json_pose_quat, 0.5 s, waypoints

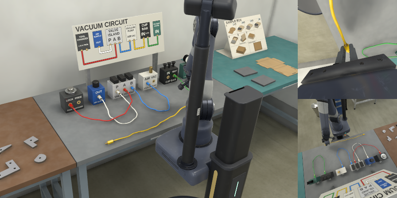R 304 -222 951, 5 -37 -93, 99 12 0, 15. Base. Camera -819 902 1867, 70 -49 -52, -56 -83 4
{"arm": {"position": [0.304, -0.222, 0.951], "rotation": [0.142, 0.651, 0.735, -0.125], "gripper": 0.015}, "base": [0.000, 0.000, 0.000]}

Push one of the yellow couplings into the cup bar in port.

{"arm": {"position": [0.397, -0.237, 0.953], "rotation": [0.167, 0.446, 0.875, -0.084], "gripper": 0.000}}
